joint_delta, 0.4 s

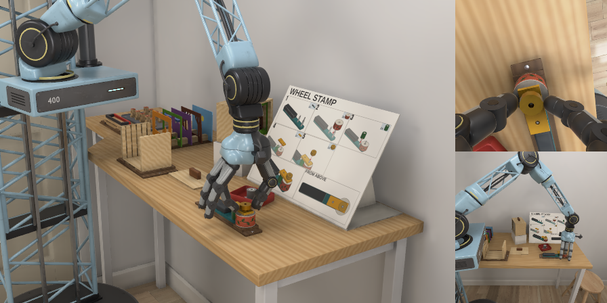R joints -27 52 -27 96 32 41 102, 761 99 69, 0 0 -100, -48 -88 0, 30, tips 0 -28 175, 30 95 175, 0 25 178, -30 95 176. Torso joints 611. Base. Camera 1678 -856 609, -68 67 -30, 70 71 0

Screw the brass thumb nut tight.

R497491496503496507502507t500497500i500524486m500505500r500519488 B500500500
